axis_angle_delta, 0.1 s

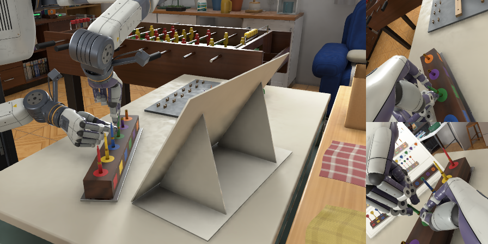R 436 124 74, 62 73 -28, 76 -65 0, 0, tips 15 43 123, 17 49 124, 7 44 67, -10 42 60, -22 40 54. L 441 134 108, 2 1 -100, 66 -75 0, 0, tips 14 -36 124, 16 -59 126, 7 -45 67, -10 -41 61, -21 -40 54. Base. Camera 1098 -397 448, -58 71 -40, 78 63 0

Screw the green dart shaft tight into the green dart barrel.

right position: 0.2 0.3 -0.1; rotation: -0.21 0.53 0.82 0.1; gripper: 0.0; thumb: 0.2 0.4 -0.1; index: 0.1 -0.4 -0.1; middle: 0.0 0.0 0.0; ring: 0.0 0.0 -0.1; little: 0.1 0.0 -0.1
left position: 0.1 0.0 0.0; rotation: -0.17 -0.04 0.99 0.6; gripper: 0.2; thumb: 0.0 0.1 0.0; index: -0.1 -0.1 0.0; middle: 0.0 0.0 0.1; ring: 0.0 0.0 0.1; little: 0.0 0.0 0.1
